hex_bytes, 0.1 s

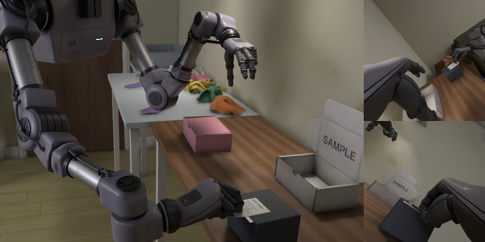R 119 427 686, 79 54 30, 50 -84 20, 0, tips 15 41 123, 21 53 125, 5 54 125, -12 42 56, -28 39 51. L 175 233 1077, 13 91 -38, -29 41 87, 96, tips 15 12 123, 26 -105 124, 5 -107 125, -11 -40 66, -27 -37 59. Base. Camera 508, 1 32 95, 100 -3 0

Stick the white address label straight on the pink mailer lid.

7FD82E7D3800800800FFF800800800800800800800800800800800800800800800800800800800800800000800800800800800800800800800800800800800800800800800800
